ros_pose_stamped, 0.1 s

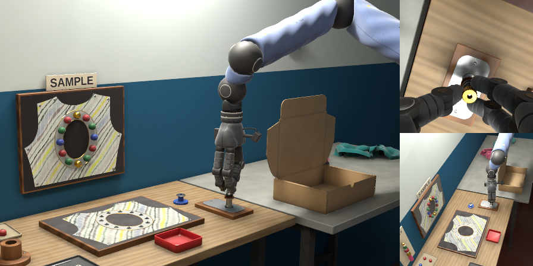R 728 35 81, 0 0 -100, -4 100 0, 6, tips 0 -15 176, 15 15 178, -15 12 177. Camera 10 1419 526, 50 -84 -19, -86 -51 2
pose: {position: {x: 0.7284, y: 0.0347, z: 0.0807}, orientation: {x: 0.019, y: -1.000, z: 0.002, w: 0.002}}
gripper: {position: 0.0057}
thumb: {thumb_x: 0.0000, thumb_y: -0.0149, thumb_z: 0.1762}
index: {index_x: 0.0152, index_y: 0.0149, index_z: 0.1782}
middle: {middle_x: -0.0152, middle_y: 0.0116, middle_z: 0.1774}

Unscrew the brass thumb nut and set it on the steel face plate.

pose: {position: {x: 0.7284, y: 0.0352, z: 0.0814}, orientation: {x: 0.218, y: -0.976, z: 0.002, w: 0.002}}
gripper: {position: 0.0000}
thumb: {thumb_x: 0.0000, thumb_y: -0.0018, thumb_z: 0.1706}
index: {index_x: 0.0152, index_y: 0.0028, index_z: 0.1737}
middle: {middle_x: -0.0152, middle_y: 0.0032, middle_z: 0.1740}
